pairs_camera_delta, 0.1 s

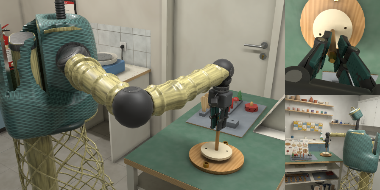R 309 118 1331, 3 92 39, -68 -27 68, 17. Base. Camera 1667, -2 -92 -39

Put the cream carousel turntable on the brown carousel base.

position x=+0 y=+0 z=+0 rotation rx=-0.1 ry=+0.0 rz=+0.0 grip=+18 | base forward=+0 left=+0 turn_left=+0.0
